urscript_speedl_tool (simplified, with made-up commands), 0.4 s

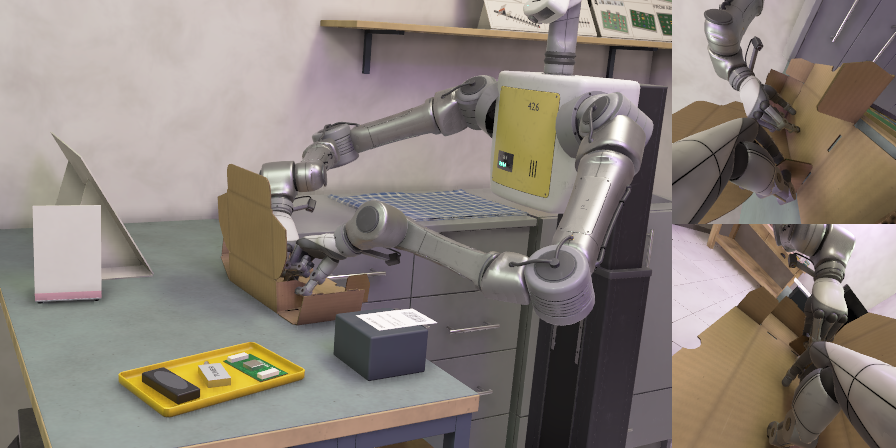R -92 504 1648, -16 98 -7, 33 -2 -95, 34, tips 13 15 133, 17 83 135, 7 47 78, -11 44 70. L -52 481 1520, -51 85 -12, 52 19 -83, 0, tips 19 -45 122, 19 -59 124, 7 -48 68, -11 -47 60. Base. Camera 522, 1 22 98, 100 -6 0

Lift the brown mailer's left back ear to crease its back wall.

right: speedl(in_tool([0.000, 0.001, 0.000, 0.00, 0.00, 0.00]), a=5)
right: rq_move(172)
right: set_thumb([0.000, 0.000, 0.000])
right: set_index([0.000, 0.000, 0.000])
right: set_middle([0.000, 0.000, 0.000])
right: set_ring([0.000, 0.000, 0.000])
left: speedl(in_tool([0.013, -0.001, 0.003, 0.00, -0.08, 0.02]), a=5)
left: rq_move(255)
left: set_thumb([0.000, 0.000, 0.000])
left: set_index([0.000, 0.000, 0.000])
left: set_middle([0.000, 0.000, 0.000])
left: set_ring([0.000, 0.000, 0.000])
set_base([0.000, 0.000, 0.000])
